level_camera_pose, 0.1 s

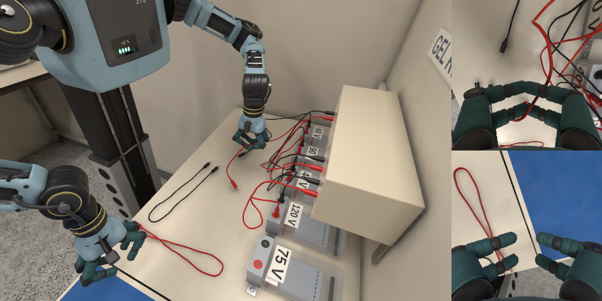R -234 493 227, 13 99 -6, -70 5 -71, 23, tips 19 -20 109, 19 20 109, -19 20 109, -19 -20 109. L 77 473 601, 0 100 0, 89 0 -46, 0, tips 19 2 109, 19 -6 111, -19 -4 110, -19 4 110. Base. Camera 580, -1 63 78, 100 2 0
R441623307513599494430505429023t500500500i500500500m500500500r500500500 L519618400500600500589500454000t500500500i500500500m500500500r500500500 B500500500

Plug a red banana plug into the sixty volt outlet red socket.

R441623307513599494430505429024 L522626407500600500589500454000t500482481i500525469m500524469r500476470
